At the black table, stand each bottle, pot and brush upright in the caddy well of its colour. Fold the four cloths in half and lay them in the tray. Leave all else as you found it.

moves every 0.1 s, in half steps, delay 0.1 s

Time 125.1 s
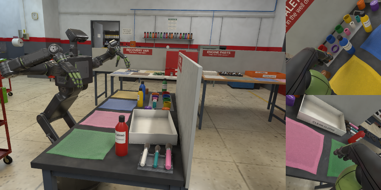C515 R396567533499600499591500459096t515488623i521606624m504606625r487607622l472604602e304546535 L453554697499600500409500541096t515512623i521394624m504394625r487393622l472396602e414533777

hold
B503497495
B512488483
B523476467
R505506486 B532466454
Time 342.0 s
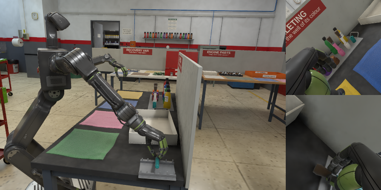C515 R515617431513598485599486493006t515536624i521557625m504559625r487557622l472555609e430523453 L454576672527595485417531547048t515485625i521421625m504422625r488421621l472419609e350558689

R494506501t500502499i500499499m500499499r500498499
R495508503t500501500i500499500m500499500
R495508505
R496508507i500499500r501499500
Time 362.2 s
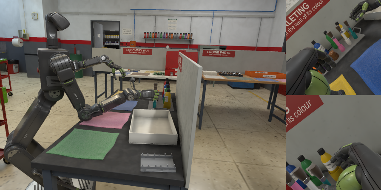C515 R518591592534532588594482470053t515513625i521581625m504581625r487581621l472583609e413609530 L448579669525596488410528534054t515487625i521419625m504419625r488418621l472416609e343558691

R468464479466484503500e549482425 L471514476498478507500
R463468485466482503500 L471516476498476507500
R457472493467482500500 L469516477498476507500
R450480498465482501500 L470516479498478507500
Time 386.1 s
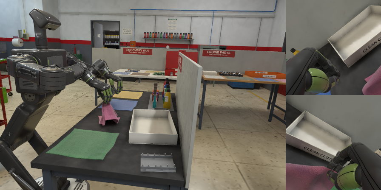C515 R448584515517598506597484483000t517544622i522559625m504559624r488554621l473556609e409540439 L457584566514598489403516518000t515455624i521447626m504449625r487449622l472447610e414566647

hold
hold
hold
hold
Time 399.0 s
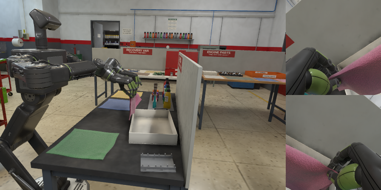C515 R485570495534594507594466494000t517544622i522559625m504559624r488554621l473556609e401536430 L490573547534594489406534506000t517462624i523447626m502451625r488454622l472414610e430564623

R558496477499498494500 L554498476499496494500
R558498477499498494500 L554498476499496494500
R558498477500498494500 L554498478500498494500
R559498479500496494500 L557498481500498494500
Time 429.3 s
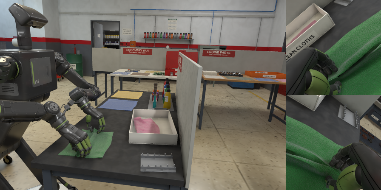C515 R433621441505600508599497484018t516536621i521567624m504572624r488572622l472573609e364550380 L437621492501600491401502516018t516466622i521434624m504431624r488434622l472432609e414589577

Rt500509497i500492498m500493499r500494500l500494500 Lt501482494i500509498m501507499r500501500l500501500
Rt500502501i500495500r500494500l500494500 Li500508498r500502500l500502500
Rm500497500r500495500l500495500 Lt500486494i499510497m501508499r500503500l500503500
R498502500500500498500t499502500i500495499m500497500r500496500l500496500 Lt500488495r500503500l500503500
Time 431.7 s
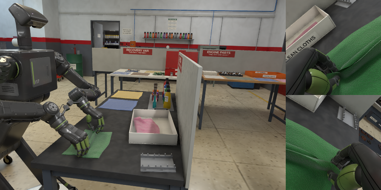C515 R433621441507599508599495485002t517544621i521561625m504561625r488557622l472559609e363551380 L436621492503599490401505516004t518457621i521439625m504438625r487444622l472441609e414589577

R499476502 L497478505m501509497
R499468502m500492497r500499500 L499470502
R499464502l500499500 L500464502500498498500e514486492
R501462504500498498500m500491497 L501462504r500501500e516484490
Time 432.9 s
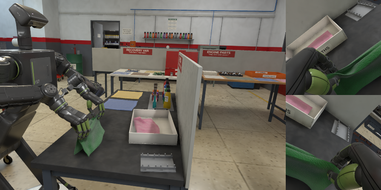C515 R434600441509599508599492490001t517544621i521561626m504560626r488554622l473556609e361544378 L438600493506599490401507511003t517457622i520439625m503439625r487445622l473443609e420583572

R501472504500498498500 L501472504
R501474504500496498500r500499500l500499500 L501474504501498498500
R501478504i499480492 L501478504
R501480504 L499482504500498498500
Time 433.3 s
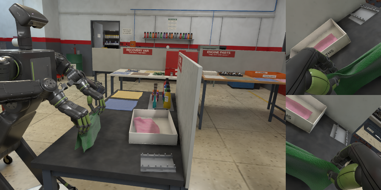C515 R435594442509599508599491491001t518545622i521562626m504560626r488553622l473555609e361541378 L439594494508599491401508509003t517457622i520439625m503439625r487445622l473443609e423580569

R501484504 L499484504
R499488502500498500500m500490495 L500488502
R499494502
L499498502
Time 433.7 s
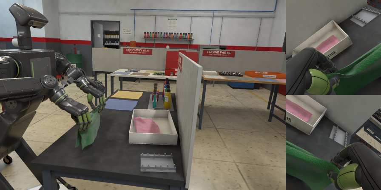C515 R435592442509599508599492492001t518545622i521562626m504560626r488553622l473555609e361541378 L439592494508599490401509508003t517457622i520439625m503439625r487445622l473443609e423580569

hold
hold
hold
hold
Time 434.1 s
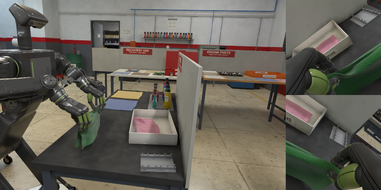C515 R436592442509599508599492492001t518545622i521562626m503560626r488553622l473555609e361541378 L439592494508599490401509508003t517457622i520439625m503439625r487445622l473443609e423580569

L499500502
hold
hold
hold
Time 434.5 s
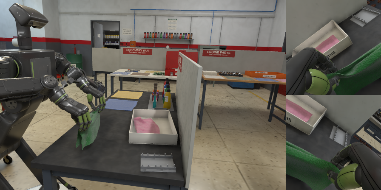C515 R436592442509599508599492492001t518545622i521562626m503560626r488553622l473555609e361541378 L439592494508599490401509508003t517457622i520439625m503439625r487445622l473443609e423580569

R505494505500500498500 L506494507500498498500
R514490507499500496500 L513490509e507488511
R521486511499500496500 L519488512499498496500
R526484512499500494500 L524486514499500496500
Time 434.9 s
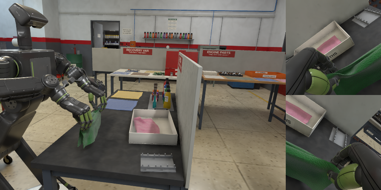C515 R438591443511599508599490493001t518545622i521562626m503560626r488553622l473555609e362541378 L441591495509599490401510507003t517457622i520439625m503439625r487445622l473443609e424579570

R531482515499498494500e529492507 L529482517500500494500
R536480518500498494500 L534478518500498492500
R542478520500500492500 L540478519498498492500
R547478521499498490500t501521489 L545478523498498492500
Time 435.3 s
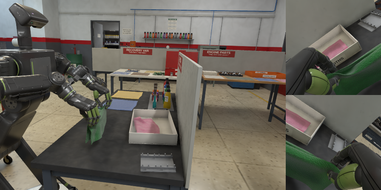C515 R445588446515599508599486493001t518545622i521562626m503560626r488553622l473555609e369540380 L449587498514599490401515506003t517457622i520438625m503439625r487445622l473443609e425576573

R552476524498498490500 L551478528499498490500
R556478527498498490500 L553480530499498490500
R559484530499500490500 L556484531499498490500
R558488533500500492500 L556488533499498490500
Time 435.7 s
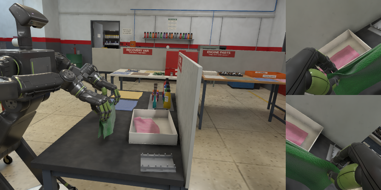C515 R458584451521597507598479495001t518545621i521562626m503560626r488553622l473555609e378540384 L460584503520597490402521505003t517457622i520438625m503439625r487445622l473443609e426573580

R558492533500498492500 L557492535500498492500m501510496e498486540
R560494534499498490500 L557496535498498492500e495486538
R560498534499500490500 L558498535498498490500
R558498535500500492500 L559498536499500490500
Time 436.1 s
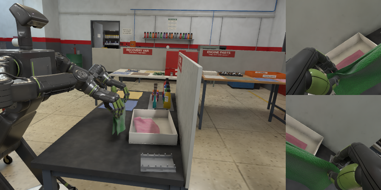C515 R473583459528596507596472496001t518545621i521562626m503560626r488553622l473555609e392542393 L475583512528596490404528504003t517456621i520438626m503439626r487445622l473443609e424570589

R558498535500500492500 L559498536500500492500
R560496534499500490500 L559498536500498492500
R560496534499500490500 L558498535498498490500
R560496534499498490500 L558496535499498490500
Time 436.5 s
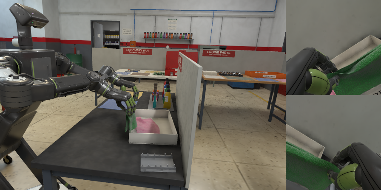C515 R485583466533594507594467496001t518545621i521562626m503560626r488553622l473555609e399544399 L487583518532594490406533504003t517456621i520438626m503439626r487445622l473443609e423569593

R560498534499498490500 L558496535500498492500
R560498534499500490500 L558498535500498492500r500501500e500488515
R558498533500500492500 L558498535498500490500
R560498532500500492500 L558496535499500490500
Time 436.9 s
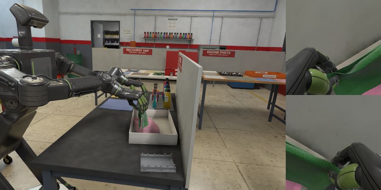C515 R500583475539592507592461497001t518545621i521562626m503560626r488553622l473555609e409546412 L502583527539592490408539503003t517456621i520438626m503439626r487445622l473443609e422567597

R559498530500500492500 L556498531500498492500
R556500527500500492500 L553500528500498492500
R553502521500500492500 L551504522498500492500
R550506516500500492500 L548506517498500492500
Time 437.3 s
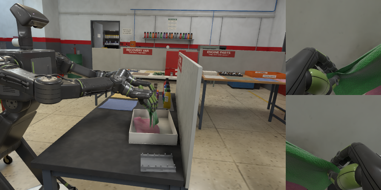C515 R512583481543590507590457498001t518545621i521562626m503560626r488553622l473555609e413546421 L513583533543590490410544502003t517456621i520438626m503439626r487446622l473443609e422566598

R546508511500500492500 L544508511t502479490
R541510506500500494500 L541508506501498496500
R538512503501500496500 L538510503500498494500i500518493
R535512501501500496500 L533510502i500519493
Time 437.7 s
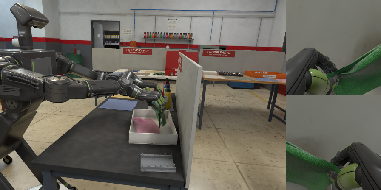C515 R522586483547588507588453498001t518545621i521562626m503560626r488553622l473555609e417548431 L523586535546588490412547502003t517456621i520438626m503438626r487446622l473443609e424566595

R531510500501500496500 L529510501499500496500l500501500
R525508500499500496500 L525506500
R520506499499500496500 L520506499e510492483
R516506500 L516504500501500498500m501511495
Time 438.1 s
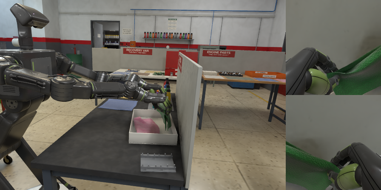C515 R529588484549587507587451499001t518545621i521562626m503560626r488553622l473555609e419549439 L530588536548587490413549502003t517456621i521438626m504438626r487446622l473444609e425566590

R512504499 L513504501
R508502498501500498500 L510502499500500498500
R504498499
hold
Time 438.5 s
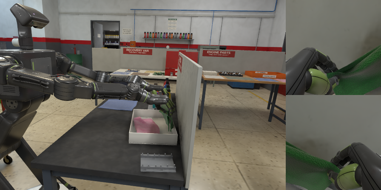C515 R533590484550586508587450499001t518545621i521562626m503560626r488553622l473555609e420550444 L533590536549586490413550502003t517456621i521438626m504438626r487446622l473444609e427565588

R496496499
hold
hold
hold
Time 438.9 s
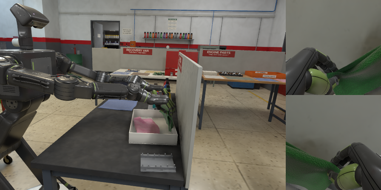C515 R533590484550586508587450498001t518545621i521562626m503560626r488553622l473555609e420550444 L533590536549586490413550502003t517456621i521438626m504438626r487446622l473444609e427566588

R495498495
R493498496 L497496495
R493498496
hold
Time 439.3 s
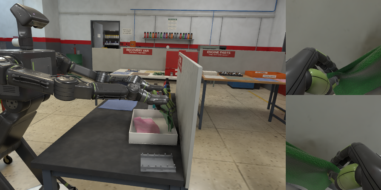C515 R533590484550586508587450498001t518545621i521562626m503560626r488553622l473555609e420550443 L533590535549586490413550502003t517456621i521438626m504438626r487446622l473444609e427566588

hold
hold
hold
hold
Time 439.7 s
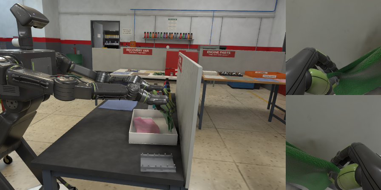C515 R533590484550586508587450498001t518545621i521562626m503560626r488553622l473555609e420550443 L533590535549586490413550502003t517456621i521438626m504438626r487446622l473444609e427566588

hold
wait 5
R496506499 L498504499
R496514499 L498514499
R497520497 L498522499
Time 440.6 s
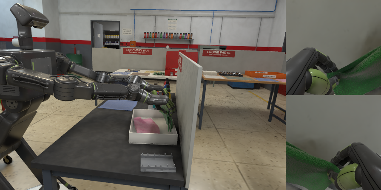C515 R533590484550586508587450498001t518545621i521562626m503560626r488553622l473555609e420550443 L533590535549586490413550502003t517456621i521438626m504438626r487446622l473444609e427566588

R497522497 L498524499
R496528499 L498526499
R494530500 L496528499
R491526498 L492526500
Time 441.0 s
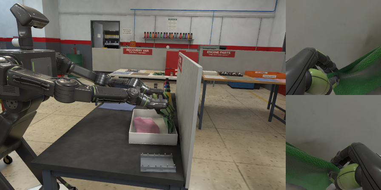C515 R533596483550586508587450498001t518545621i521562626m503560626r488553622l473555609e419553445 L533596535549586490413550502003t517456621i521438626m504438626r487446622l473444609e426568587

R487522499 L487524499
R481520499e498504492 L481520499
R475514500e502482483 L477514500
R472506503500500498500e506462482 L473510501
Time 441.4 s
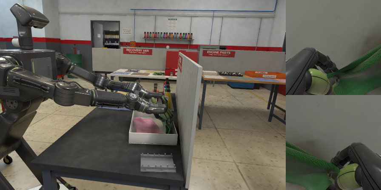C515 R531602484550586508587450498001t518545621i521562626m503560626r488553622l473555609e419556445 L531602536549586490413550502003t517456621i521438626m504438626r487446622l473444609e424572587

R471508499e510456489 L473508501
R473510499e511450501 L475508500
R479508497500502502500e510450514 L479506499
R483506498e507458519 L483506498
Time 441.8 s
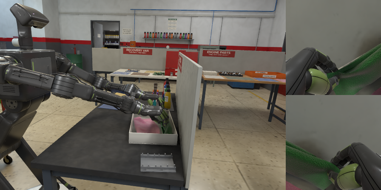C515 R525605484551586508586449499001t518545621i521562626m503560626r488553622l473555609e420546441 L526604536550586490413550502003t517456621i521438626m504438626r487446622l473444609e421575590

R487502497e505466519 L487502499
R491500496e503482514 L491500498
Re502498508
hold
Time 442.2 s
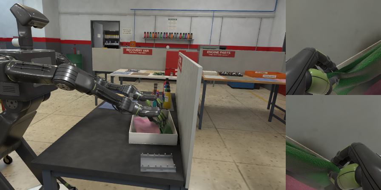C515 R523606484550586508586450498001t518545621i521562626m503560626r488553622l473555609e421538444 L524606536550586490413550502003t517456621i521438626m504438626r487446622l473444609e420576591

hold
hold
hold
R489498499 L490498501
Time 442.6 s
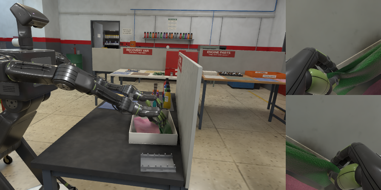C515 R523606484550586508587450498001t518545621i521562626m503560626r488553622l473555609e421538444 L524606536549586490413550502003t517456621i521438626m504438626r487446622l473444609e420576591

R483500498499502504500 L484500500500500502500
R477502500500504506500e499494494 L477500500
R473502501501504506500e496500485 L475500500500500502500
R473504499502502508500e498502484 L473504499501500504500
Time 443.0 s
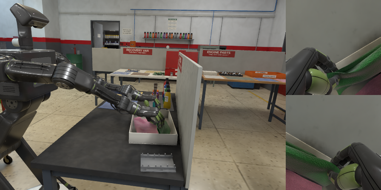C515 R520607484547588507588453497001t518545621i521562626m503560626r488553622l473555609e421537442 L521606536548587490413549502003t517456621i521438626m504438626r487446622l473444609e419577593

R475504498500502506500e497502486 L473504499
R475510498500502506500e497506488 L475510500500500502500
R477510500e498508490 L479510499
R479512499501500504500e497514488 L479512499
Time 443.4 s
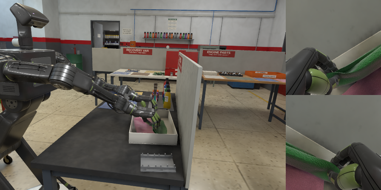C515 R515608484543590506590457495001t517545621i521562626m503560626r488553622l473555609e420537438 L516608536547588490412547502003t517456621i521438626m504438626r487446622l473444609e416578595

R483508498501500504500e498512490 L484508500
R487506499e499514494 L487504499
R489504499500500502500e499516494 L489504499
L492502500
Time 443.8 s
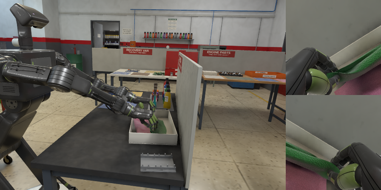C515 R512611484541591507591459495001t517545621i521562626m503560626r488553622l473555609e419540435 L512611536547588490412547502003t517456621i521438626m504438626r487446622l473444609e414580597

R496500499
hold
R498498499
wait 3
R500496498
hold
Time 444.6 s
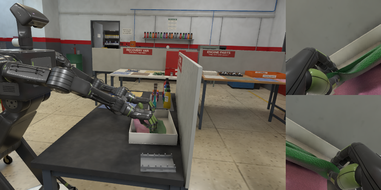C515 R511611484541591507591459495001t517545621i521562626m503560626r488553622l473555609e419540435 L512611536547588490412547502003t517456621i521438626m504438626r487446622l473444609e414580597

hold
hold
R491502498 L493502498
R487506497500502498500 L487506499500500498500
R483508498 L484508500
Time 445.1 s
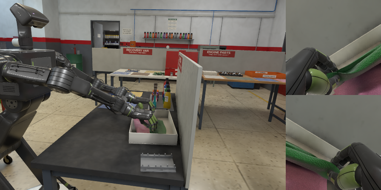C515 R511611484541591507591459495001t517545621i521562626m503560626r488553622l473555609e419540435 L512611536547588490412547502003t517456621i521438626m504438626r487446622l473444609e414580597

R484508500 L484508500499500496500e493506506
R484508500500502498500 L484508500
R485508500e501500504 L485508500501500498500
R487508499e502492508 L487506499501500498500
